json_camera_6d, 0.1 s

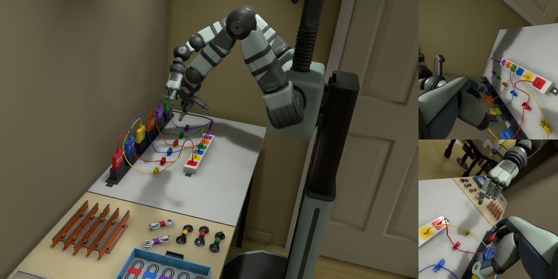R -139 -150 1742, -9 88 46, -25 43 -87, 29, tips 13 11 90, 13 68 91, 5 37 62, -8 34 56. L -98 -92 1633, -41 76 50, -25 43 -87, 30, tips 13 -10 104, 13 -68 105, 5 -37 62, -8 -34 55. Base. Camera 945, 10 -88 -46
{"right": {"position": [-0.139, -0.150, 1.742], "rotation": [0.963, 0.198, -0.182, -0.252, 0.426, -0.869], "gripper": 0.029, "thumb": [0.013, 0.011, 0.090], "index": [0.013, 0.068, 0.091], "middle": [0.005, 0.037, 0.062], "ring": [-0.008, 0.034, 0.056]}, "left": {"position": [-0.098, -0.092, 1.633], "rotation": [0.875, 0.484, -0.018, -0.255, 0.429, -0.867], "gripper": 0.030, "thumb": [0.013, -0.010, 0.104], "index": [0.013, -0.068, 0.105], "middle": [0.005, -0.037, 0.062], "ring": [-0.008, -0.034, 0.055]}, "base": [0.000, 0.000, 0.000]}

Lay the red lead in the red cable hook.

{"right": {"position": [-0.127, -0.171, 1.736], "rotation": [0.963, 0.196, -0.183, -0.252, 0.428, -0.868], "gripper": 0.029, "thumb": [0.012, 0.010, 0.091], "index": [0.013, 0.068, 0.091], "middle": [0.005, 0.037, 0.062], "ring": [-0.008, 0.034, 0.056]}, "left": {"position": [-0.091, -0.105, 1.614], "rotation": [0.876, 0.482, -0.019, -0.254, 0.428, -0.867], "gripper": 0.030, "thumb": [0.013, -0.010, 0.104], "index": [0.013, -0.068, 0.105], "middle": [0.005, -0.037, 0.062], "ring": [-0.008, -0.034, 0.055]}, "base": [0.000, 0.000, 0.000]}
